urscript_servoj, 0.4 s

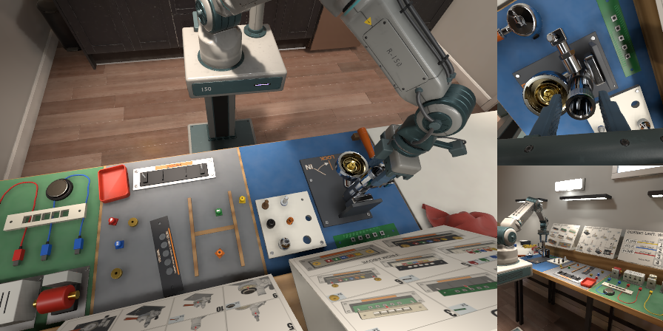R joints -22 49 16 69 -13 64 -32, 606 325 194, 0 0 -100, 95 -32 0, 46. Torso joints 566. Base. Camera 826 -71 707, -48 14 -87, 18 98 6
servoj([-0.3856, 0.8481, 0.2769, 1.2078, -0.2321, 1.1183, -0.5650])
rq_move(147)
set_torso([0.566])
set_base([0.000, 0.000, 0.0000])

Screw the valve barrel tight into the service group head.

servoj([-0.2895, 0.8770, 0.4618, 1.2066, -0.3892, 1.1427, -1.3321])
